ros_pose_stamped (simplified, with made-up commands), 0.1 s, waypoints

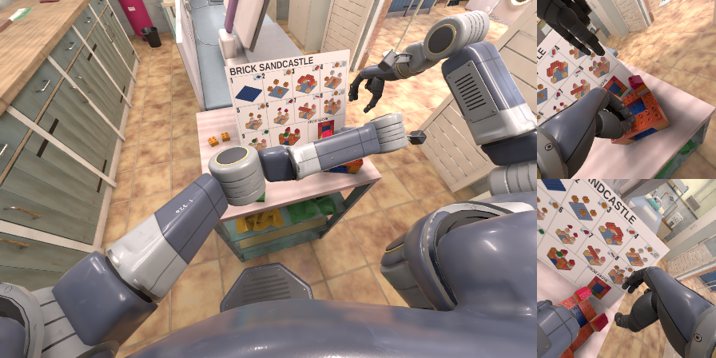R 546 -377 1046, 1 0 -100, 98 20 1, 48, tips 14 16 124, 24 78 126, 6 78 125, -10 40 66, -21 39 60. L 441 -326 932, 3 -2 -100, -98 19 -4, 0, tips 14 -45 123, 24 -48 125, 5 -49 124, -10 -40 64, -21 -39 58. Base. Camera 99 -11 1390, 53 -9 -84, -17 -99 0
right_pose: {position: {x: 0.5457, y: -0.3770, z: 1.0455}, orientation: {x: 0.633, y: 0.774, z: 0.005, w: 0.004}}
right_gripper: {position: 0.0479}
right_thumb: {thumb_x: 0.0145, thumb_y: 0.0155, thumb_z: 0.1239}
right_index: {index_x: 0.0239, index_y: 0.0784, index_z: 0.1255}
right_middle: {middle_x: 0.0062, middle_y: 0.0785, middle_z: 0.1251}
right_ring: {ring_x: -0.0097, ring_y: 0.0402, ring_z: 0.0660}
right_little: {little_x: -0.0215, little_y: 0.0388, little_z: 0.0597}
left_pose: {position: {x: 0.4409, y: -0.3262, z: 0.9316}, orientation: {x: -0.637, y: 0.771, z: -0.018, w: 0.006}}
left_gripper: {position: 0.0000}
left_thumb: {thumb_x: 0.0145, thumb_y: -0.0448, thumb_z: 0.1231}
left_index: {index_x: 0.0236, index_y: -0.0483, index_z: 0.1246}
left_middle: {middle_x: 0.0047, middle_y: -0.0485, middle_z: 0.1242}
left_ring: {ring_x: -0.0099, ring_y: -0.0401, ring_z: 0.0644}
left_little: {little_x: -0.0213, little_y: -0.0393, little_z: 0.0578}
base: {forward: 0.0000, left: 0.0000, turn_left: 0.000}

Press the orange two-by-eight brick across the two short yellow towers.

right_pose: {position: {x: 0.5470, y: -0.3786, z: 1.0446}, orientation: {x: 0.637, y: 0.770, z: 0.003, w: 0.003}}
right_gripper: {position: 0.0482}
right_thumb: {thumb_x: 0.0145, thumb_y: 0.0154, thumb_z: 0.1239}
right_index: {index_x: 0.0239, index_y: 0.0788, index_z: 0.1255}
right_ring: {ring_x: -0.0098, ring_y: 0.0402, ring_z: 0.0659}
right_little: {little_x: -0.0216, little_y: 0.0388, little_z: 0.0595}
left_pose: {position: {x: 0.4343, y: -0.3239, z: 0.9090}, orientation: {x: -0.637, y: 0.771, z: 0.000, w: 0.000}}
left_gripper: {position: 0.0003}
left_thumb: {thumb_x: 0.0207, thumb_y: -0.0797, thumb_z: 0.1016}
left_index: {index_x: 0.0176, index_y: -0.0305, index_z: 0.1152}
left_middle: {middle_x: 0.0041, middle_y: -0.0310, middle_z: 0.1135}
left_ring: {ring_x: -0.0099, ring_y: -0.0401, ring_z: 0.0615}
left_little: {little_x: -0.0210, little_y: -0.0392, little_z: 0.0576}
base: {forward: 0.0000, left: 0.0003, turn_left: -0.001}
